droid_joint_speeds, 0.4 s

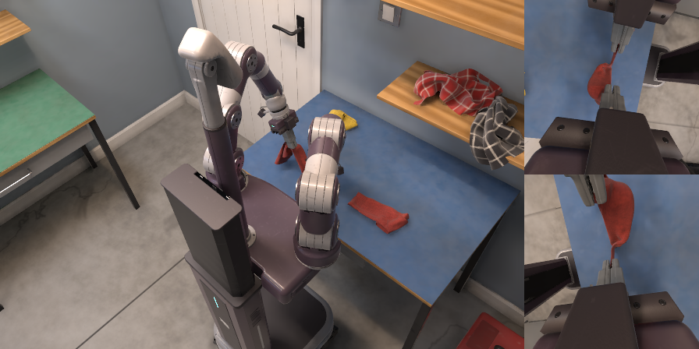R joints -32 -1 68 75 38 32 -89, 360 85 865, -1 38 -93, 100 -1 -1, 4. L joints 15 13 21 118 35 40 -135, 361 185 914, -1 -38 -92, -100 1 1, 2. Torso joints 655. Base. Camera -427 -601 2066, 41 51 -76, 71 -70 -9

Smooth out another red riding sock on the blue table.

[0.00, -0.02, -0.02, 0.02, -0.02, 0.02, 0.02, 1.00, 0.01, -0.03, -0.02, 0.01, -0.03, 0.04, 0.03, 0.97, 0.000, 0.000, 0.000, 0.000]
